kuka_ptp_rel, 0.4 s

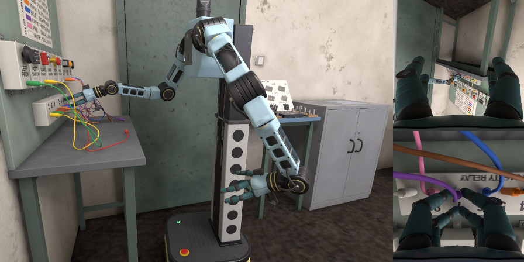R joints 21 15 -18 83 6 -30 -76, 690 -196 958, 93 13 -34, -14 99 0, 7, tips 19 -13 130, 19 10 130, -19 6 128, -19 -4 128. L joints -13 50 -118 43 67 98 -97, 1 365 724, 64 -67 -39, 68 72 -12, 112, tips 19 66 131, 19 -66 131, -19 -66 131, -19 66 131. Torso joints 760. Base. Camera 290 1053 1101, -20 -95 -24, -98 20 2

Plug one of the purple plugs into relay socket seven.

R: PTP_REL {A1 0.19, A2 -0.13, A3 -0.06, A4 -0.36, A5 -0.09, A6 0.16, A7 0.03}
R: GRIP(0.0)
L: PTP_REL {A1 -0.06, A2 -0.07, A3 0.02, A4 -0.14, A5 0.03, A6 0.05, A7 0.03}
